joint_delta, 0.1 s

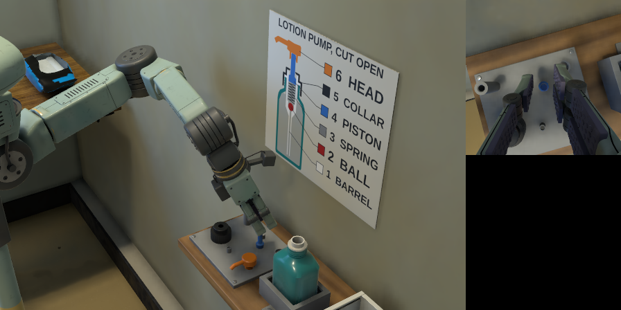R joints 8 103 81 112 100 91 -84, 490 -471 82, 34 -26 -90, -61 -79 0, 24. Torso joints 570. Camera -367 -1035 871, 68 51 -53, 60 -80 0

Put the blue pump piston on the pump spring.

R499488519510518488491500
